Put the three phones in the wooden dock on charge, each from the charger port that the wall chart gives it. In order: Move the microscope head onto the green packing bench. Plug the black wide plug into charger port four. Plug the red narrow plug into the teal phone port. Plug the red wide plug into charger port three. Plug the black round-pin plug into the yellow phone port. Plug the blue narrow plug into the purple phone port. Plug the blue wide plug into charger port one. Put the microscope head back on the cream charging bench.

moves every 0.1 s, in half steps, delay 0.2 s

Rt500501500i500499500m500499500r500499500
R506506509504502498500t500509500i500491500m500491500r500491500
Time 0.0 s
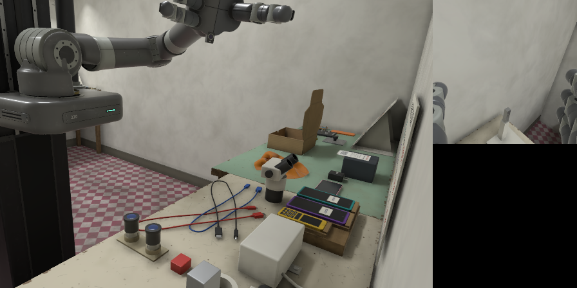C516 R500477369516507401402489484152t500408676i530590678m500590678r470590678e442495521

R514516525511504498500t500512500i500488500m500488500r500488500
R526524540520506497500t500511499i500489499m500489499r500489499
R533530550526510494500t500508499i500490499m500490499r500490499
R536532553531512495500t500507500i500489500m500489500r500489500
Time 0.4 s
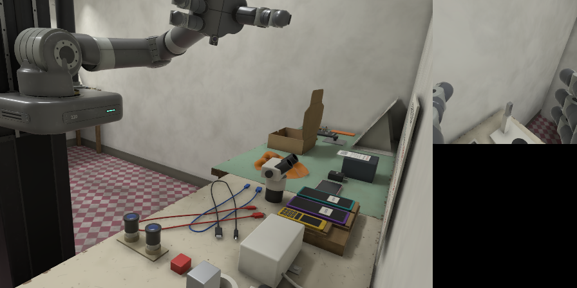C516 R502480373514512402402491485139t500417677i530580679m500580679r470580679e441495522

R535532551533512494500t500506500i500488500m500488500r500488500
R531528549535512493500t500507500i500495500m500495500r500495500
R529526545535510493500t500507499i500495500m500495500r500495500
R529528542536510494500t500508499
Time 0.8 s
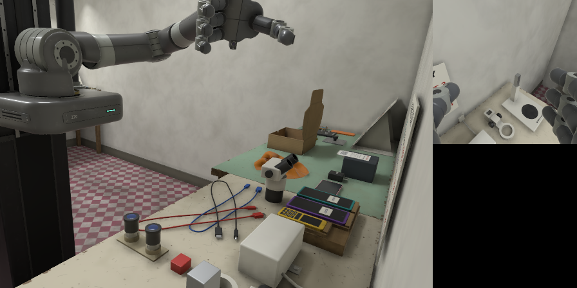C516 R510487385507534406400499493118t500425676i530567678m500567678r470567678e441490521

R530528541536512494500t500500501i500496500m500496500r500496500
R528526540536512494500t500510501i500492500m500492500r500492500
R527524538536512494500t500501500i500499500m500499500r500499500
R525524537535512493500t500511500i500496500m500496500r500496500
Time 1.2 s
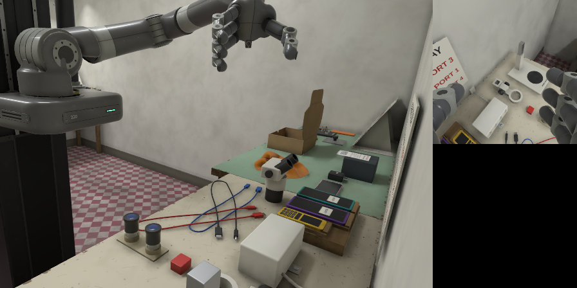C516 R516494395502556417400506502109t500431676i530563678m500563678r470563678e443478517

R526524536535510493500t500499499i500504500m500504500r500504500
R528526537535510493500
R526526536536512491500
R526526536537512492500
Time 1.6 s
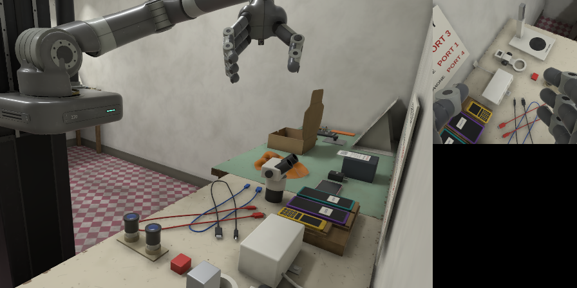C516 R522500404499575434401510513101t500437676i530561678m500561678r470561678e446465510

R526524536536510494500
R526526536535510493500
R525528537535512493500
R526532536535512493500
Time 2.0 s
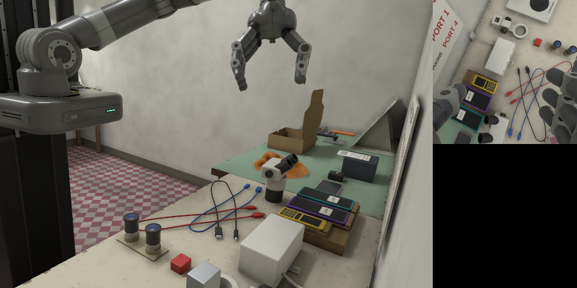C516 R528506413499590456404511525106t500434676i530563678m500563678r470563678e448455501

R527536534536512491500
R526540533536512491500
R526544533535510493500
R527550531535510493500
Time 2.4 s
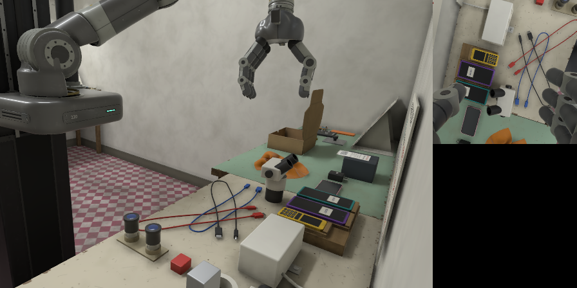C516 R534514422502598480407509536106t500434676i530563678m500563678r470563678e451448492

R528556530536512491500
R528562527533512491500
R525568523530510492500
R523564519522506493500
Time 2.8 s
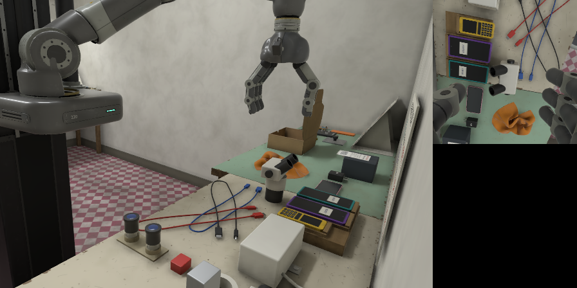C516 R540526429507600505411503546106t500434676i530563678m500563678r470563678e455445484

R518556513512504496500
R513546509
R508534506
R506520502
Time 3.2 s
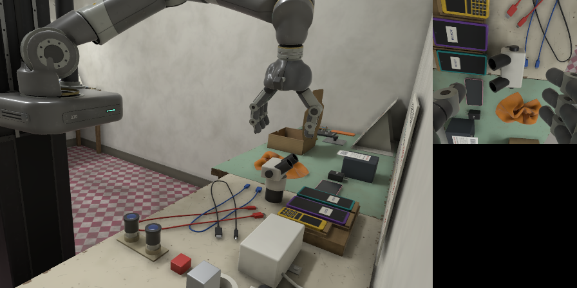C516 R545539434510598518413500550106t500434676i530563678m500563678r470563678e461448479

R502508501
hold
hold
R500502500t500503500i500499500m500499500r500499500
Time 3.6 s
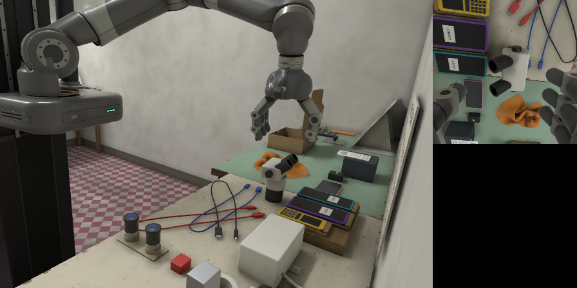C516 R547543434511598518414500550106t500434676i530563678m500563678r470563678e463450479

R500518507t500507500i500495500m500495500r500495500
R500538517500498500500
R500554524t500504500i500495500m500495500r500495500e507532525
R499564526i500496500m500496500r500496500e508536527
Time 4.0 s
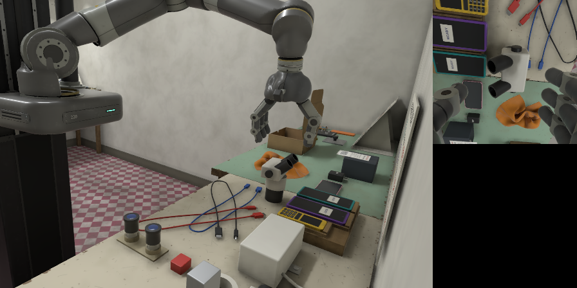C516 R547546435511598518413500550100t500438676i530561678m500561678r470561678e463451479

R497566525
R496564519t500502500
R495556511t500499500
R495546507t500506500i500496500m500496500r500496500
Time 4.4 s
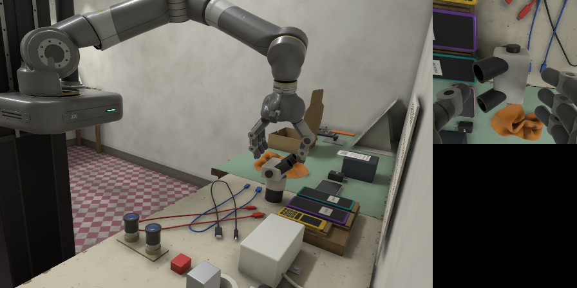C516 R546560441510598518413500549093t500440676i530557678m500557678r470557678e465458484

R495534507t500501500i500499500m500499500r500499500
R498522503t500507500i500496500m500496500r500496500
R499510502t500499500i500501500m500501500r500501500
Rt500499500
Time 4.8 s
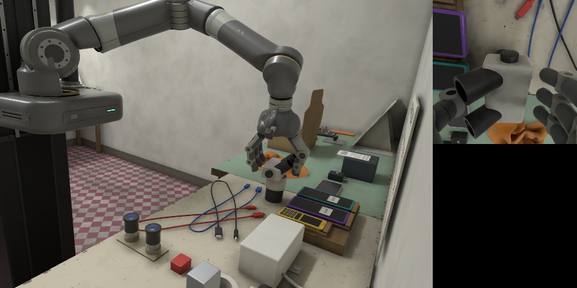C516 R546569443510598518413500549089t500442676i530555678m500555678r470555678e466463486

Rt500498500
R498500499
Rt500504500i500496500m500496500r500496500
Rt500505500i500495500m500495500r500495500
Ri500495500m500495500r500495500
Rt500505500i500495500m500495500r500495500
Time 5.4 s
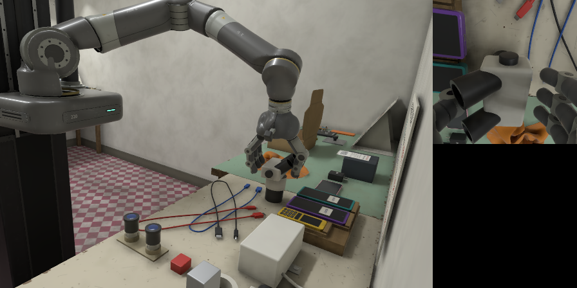C516 R545570443511598518413500549088t500443676i530555678m500555678r470555678e467463486

Rt500505500i500495500m500495500r500495500
Rt500505500i500495500m500495500r500495500
Rt500505500i500495500m500495500r500495500
Rt500505500i500495500m500495500r500495500
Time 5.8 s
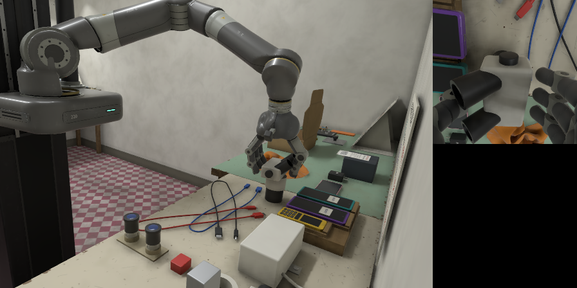C516 R545570443511598518413500549076t500448676i530548678m500548678r470548678e466463486

Rt500505500i500495500m500495500r500495500
Rt500500499i500495500m500495500r500495500
Rt500499500i500495500m500495500r500495500
Ri500495500m500495500r500495500
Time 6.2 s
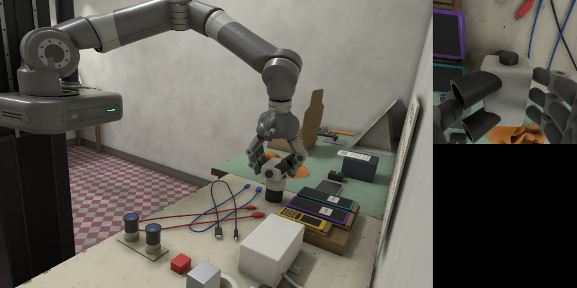C516 R545570443511598518413500549066t500453676i530543678m500543678r470543678e467463486

Ri500495500m500495500r500495500
Ri500495500m500495500r500495500
Ri500499500m500499500r500501500
Rt500510499i500496499m500495499r500495499
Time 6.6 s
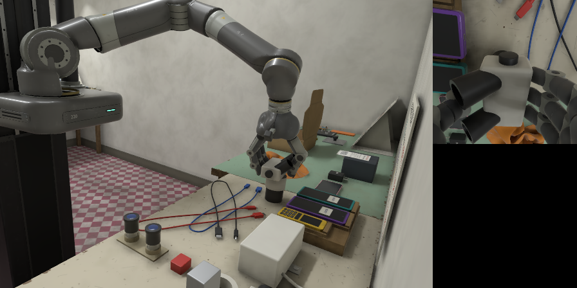C516 R545570443510598518413500549061t500452676i530537678m500537678r470537678e467463486

Rt500521496i500490498m500490498r500490498
Rt500529493i500486497m500486497r500485497
Rt500523494i500487497m500488497r500488497
Rt500525493i500483496m500483496r500484496
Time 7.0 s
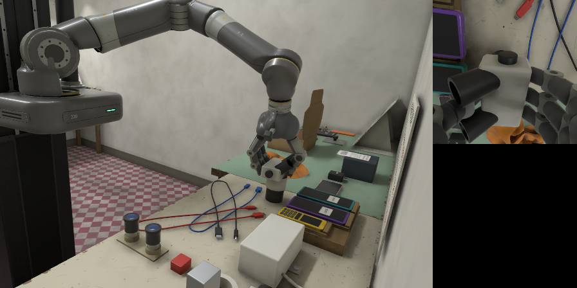C516 R545570443510598518413500549051t500460675i530535678m500534678r470534678e466463486

Ri500482496
hold
Rt500525493i500483496
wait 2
R500482500
R498464503
R492444514
R484430530e465466522
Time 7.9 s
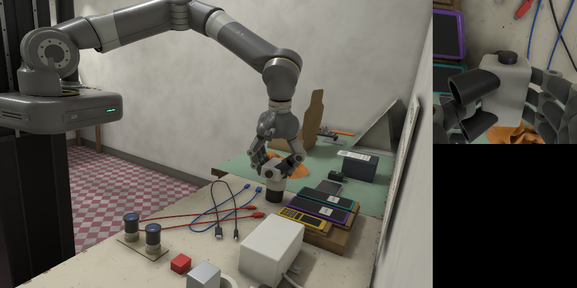C516 R545569443510598518413500550050t500460675i530534678m500533678r470533678e466463486

R475446556e453472538
R469470578e448478546
R465486588e445482547
R465490588e444484544
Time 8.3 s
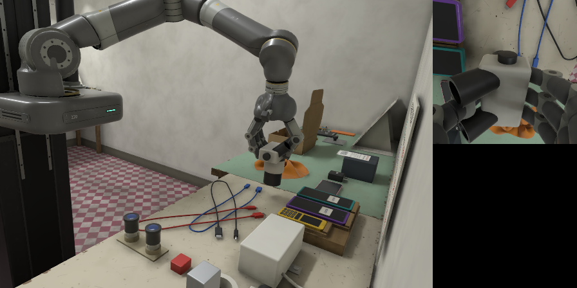C516 R542558450511598519413500550050t500460675i530534678m500533678r470533678e459456491

R465492588e446488542
R465492588499498502500e446488538
R465492588
R465492588
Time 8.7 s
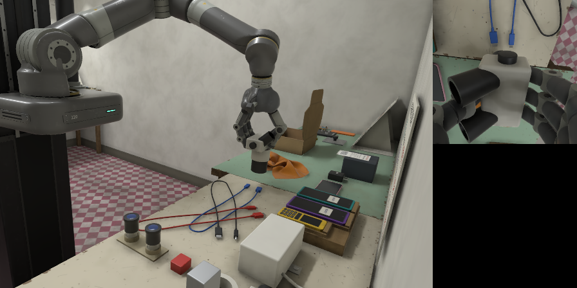C516 R535557470511598518413500550050t500460675i530534678m500533678r470533678e447453502

R465492588
R464494585
R468502580
R472512571
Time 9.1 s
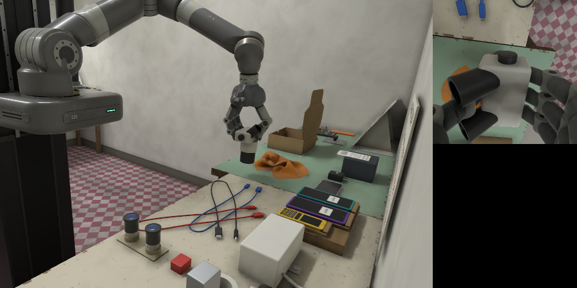C516 R528557490510598518413500549050t500460675i530534678m500533678r470533678e435451509

R480530549e478522524
R490542525e495530521
R497540508e504522512
R498530499e508516506
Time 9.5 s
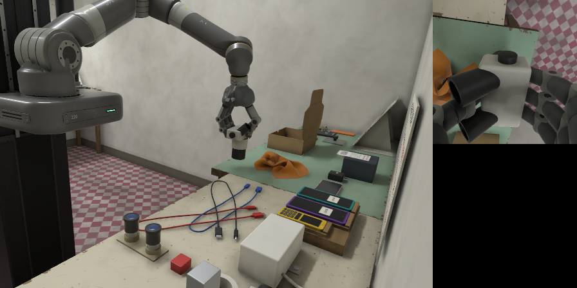C516 R522561506510598518413500549050t500460675i530534678m500533678r470533678e427454515

R497518498e505510503
R498508499e500504503
Re499500502
R498494499
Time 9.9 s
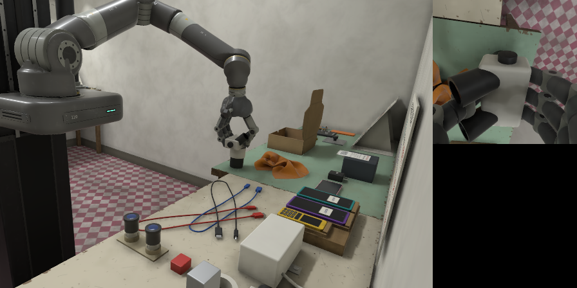C516 R521569507509598518413499549050t500460675i530534678m500533678r470533678e429458517

hold
hold
hold
R497498500498500496500
R493498503497500493500
